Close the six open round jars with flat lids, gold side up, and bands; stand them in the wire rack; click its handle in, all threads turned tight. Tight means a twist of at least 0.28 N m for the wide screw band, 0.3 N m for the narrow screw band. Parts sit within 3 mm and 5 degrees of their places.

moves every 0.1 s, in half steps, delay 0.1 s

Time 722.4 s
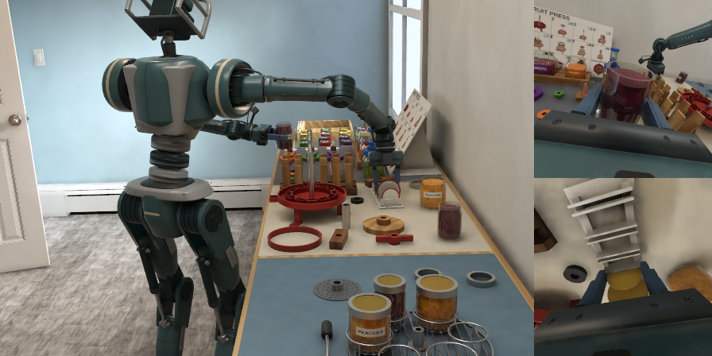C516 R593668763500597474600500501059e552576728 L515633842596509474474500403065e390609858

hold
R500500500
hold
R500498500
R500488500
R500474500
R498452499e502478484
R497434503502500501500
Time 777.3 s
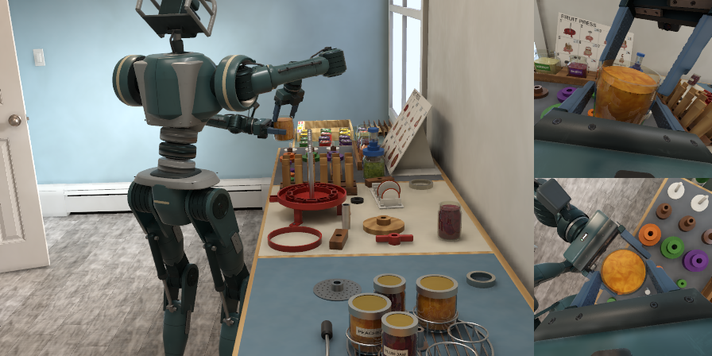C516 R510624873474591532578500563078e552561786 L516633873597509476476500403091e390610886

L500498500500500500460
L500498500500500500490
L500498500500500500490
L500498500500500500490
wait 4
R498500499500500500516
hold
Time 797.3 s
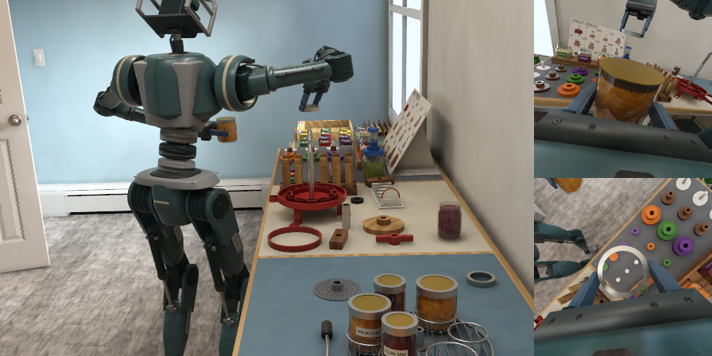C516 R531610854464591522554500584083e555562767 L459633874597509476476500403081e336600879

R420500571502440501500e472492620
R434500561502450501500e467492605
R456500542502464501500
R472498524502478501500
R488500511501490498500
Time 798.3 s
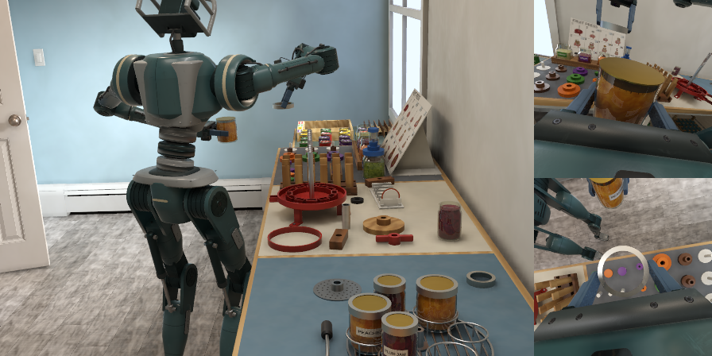C516 R511611873458591501502500600083e547560798 L459633874597508476476500403081e337600879

B488495498
B479491498
B470487497
B462483495
B455480494
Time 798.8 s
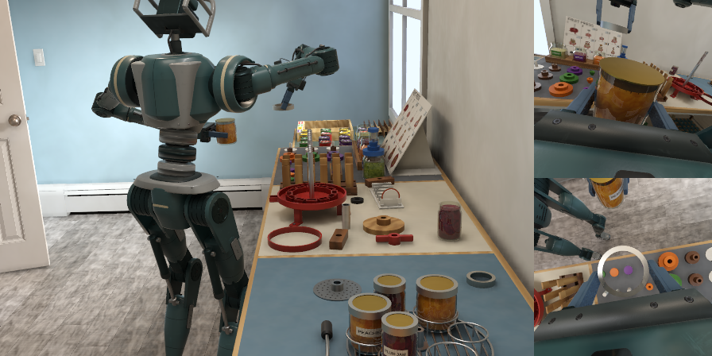C516 R511611863458591501502500600083e546560789 L458633865597508475475500403081e336600871

B449478494
B444476493
B440475492
R501498498 B438473492
B436472492
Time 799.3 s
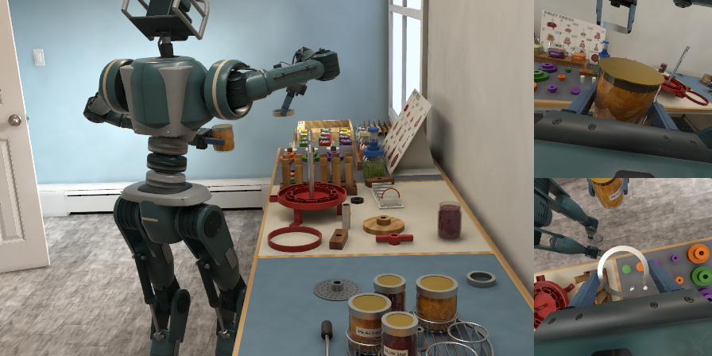C516 R509611831458591502505500600083e543560756 L457633834596508473473500404081e335600843

B435472492
B436473492
B438474492
B441475493
B445476493
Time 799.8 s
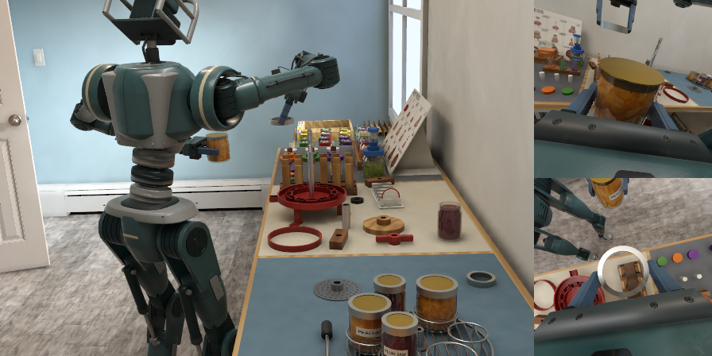C516 R507610791458591503508500600083e538560715 L455633795595508470470500405081e333600809

B451479494
B458482495
B465485496
B473488496
B481492497
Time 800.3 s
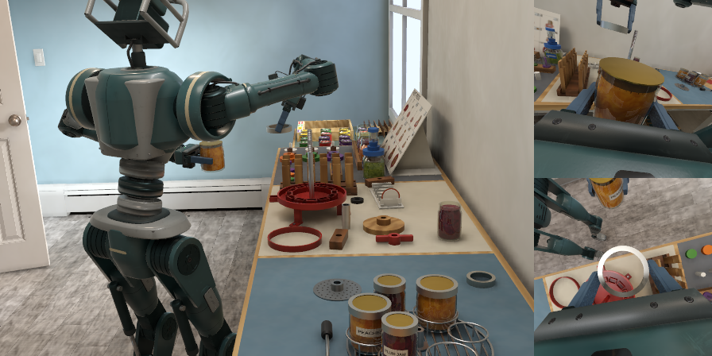C516 R504610762458591504510500599083e534560685 L452633768594508468468500405081e331600784

B490496499
B495498500
B493496499
B485491498
B476486496
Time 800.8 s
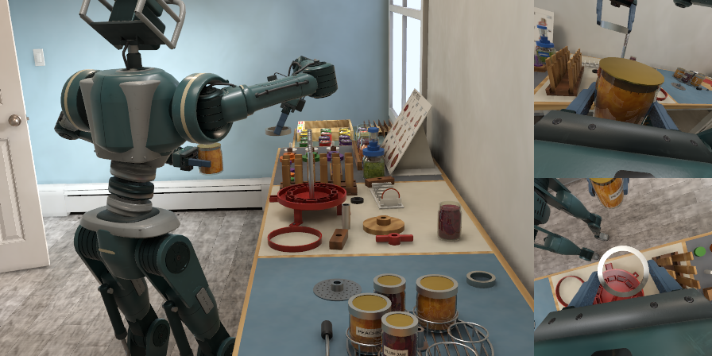C516 R504611756458591504511500599083e533560678 L452633761594508468468500405081e331600777

B467482495
B459478495
B453474494
B448471493
B444469492
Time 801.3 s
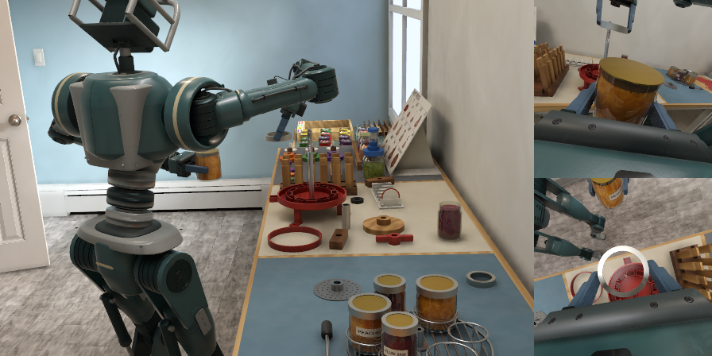C516 R503610733458591505512500599083e531560655 L451633740594508466466500406081e331600758

B441468492
B439467492
B439466491
B439466491
B440467492
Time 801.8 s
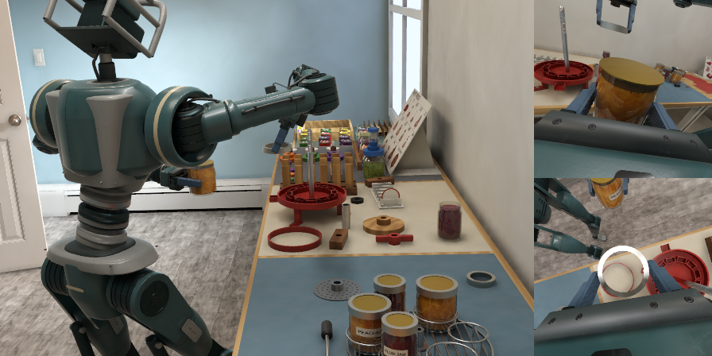C516 R502610694458591506515500599083e527560616 L450633702593508463463500407081e330600725

B443469493
B448472493
B453474493
B458477494
B465481495
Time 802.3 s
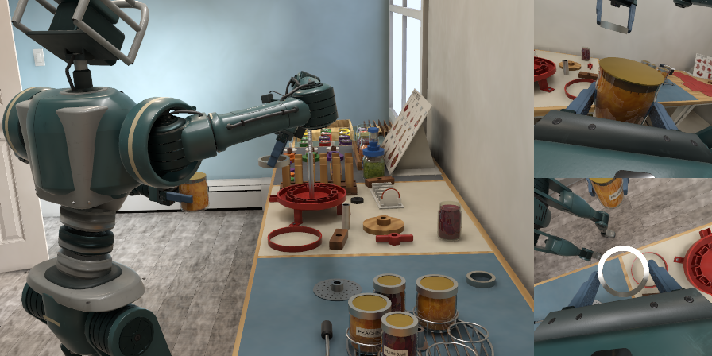C516 R499610658458591508518500598083e522560579 L448633668592508461460500408081e328600693

B473485496
B481489497
B490494499
hold
hold
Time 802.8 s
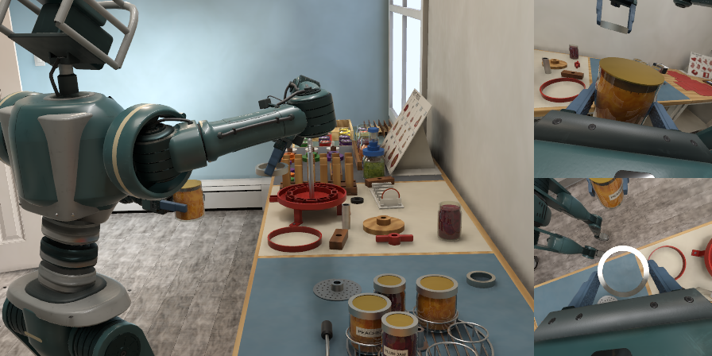C516 R498610641458591508520500598083e520560562 L446633652591509459459500409081e327600679

R502506507 L513500500 B500500500
R502510507 L528498493
R501520503 L551498486
R501526503 L570498489
R502524501 L581498486
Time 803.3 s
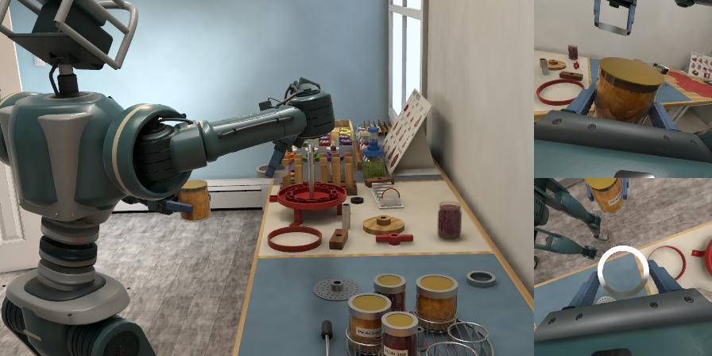C516 R498613643458591508519500598083e520561563 L452633651591508459459500409081e332602680

R500514500 L583500487
L584500485
L584498485
R500500500 L584498485
L583500487
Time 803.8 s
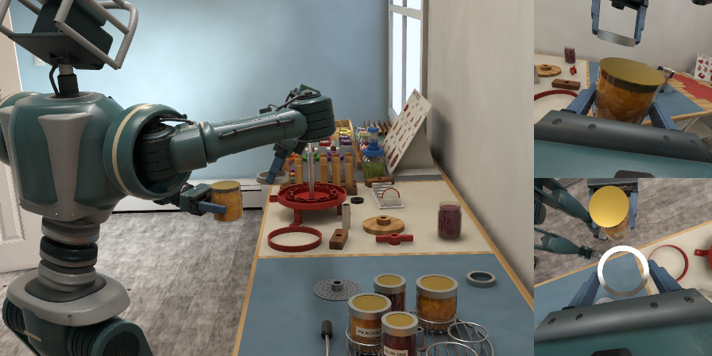C516 R498616643458591508519500598083e520562564 L474633647591508459459500409081e353609681

L583500487
L581500486
L572498487
L560498492e562492488
L542498494
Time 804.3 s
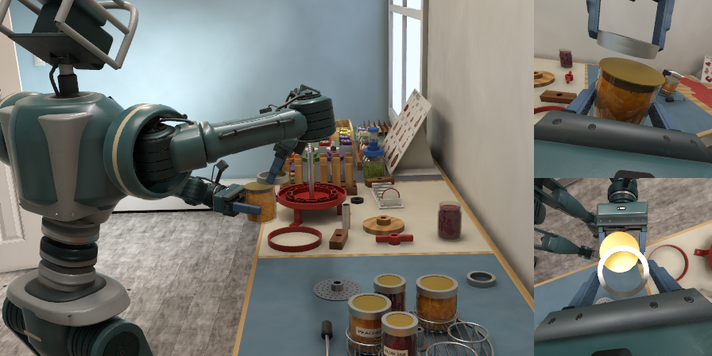C516 R498616643458591508519500598083e520562564 L496634643591508459459499409081e374611678

L525498496
L509500499
L502496501500500500500
hold
hold
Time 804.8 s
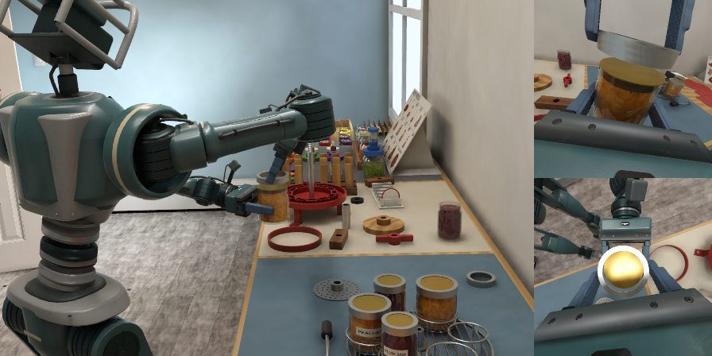C516 R498616643458591508519500598083e520562564 L503634642591508459459500409081e381610676

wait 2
R496504499
R494508498
R496512499
R498514499
R498514499
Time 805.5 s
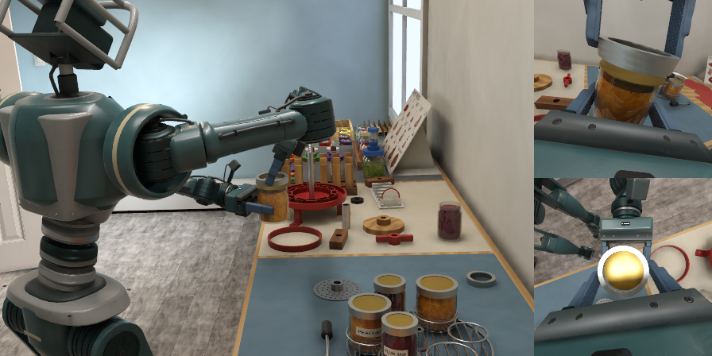C516 R497618643458591508520500598083e520563563 L503634642591508459459499409081e381609677

R498510499
R500504500
R499502502
hold
R497500501
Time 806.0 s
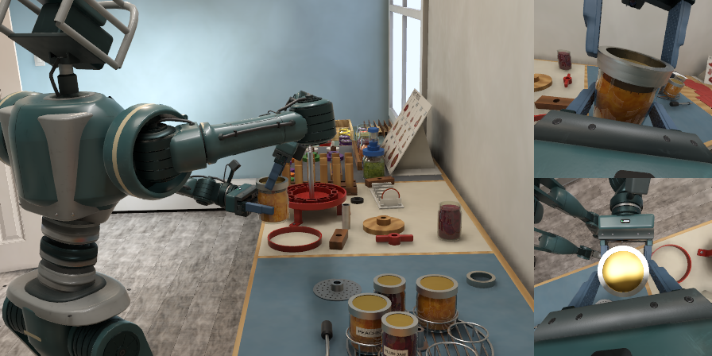C516 R497620643458591508519500598083e520564564 L503634642591508459459499409081e381609677

R497500497
hold
R501500496
R503502497
R503502499
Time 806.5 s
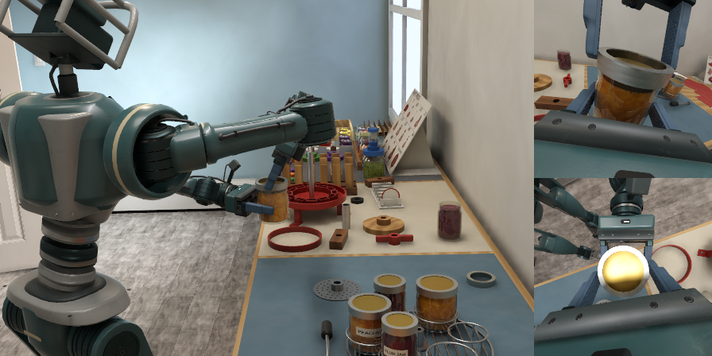C516 R497620643458591508519500598083e520564563 L502634642591508459459500409081e381609677

hold
R499500502
hold
hold
R498500499
